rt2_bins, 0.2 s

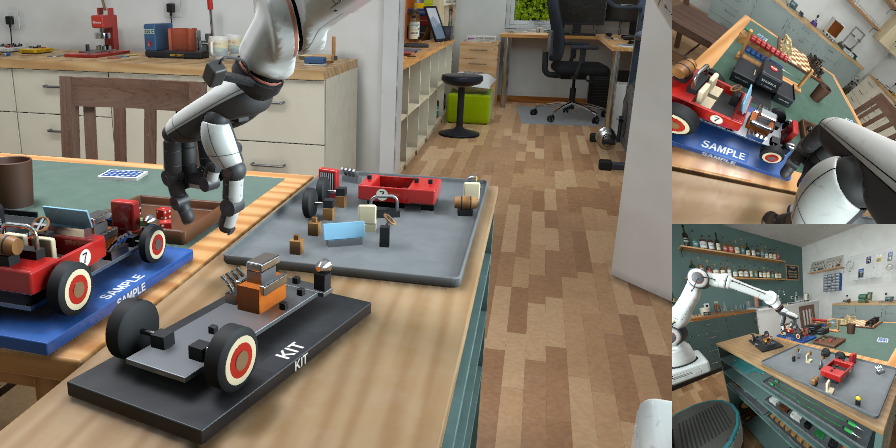R 731 -272 848, -1 0 -100, 95 -30 -1, 32, tips 21 30 176, 21 103 178, 9 62 105, -14 57 94, -31 56 84. Base. Camera 270 585 1137, 29 -91 -30, -95 -31 1

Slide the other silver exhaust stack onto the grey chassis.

0 128 129 128 128 128 128 196 128 128 128 128 128 128 128 128 128 128 128 128 128 128 128 128 119 128
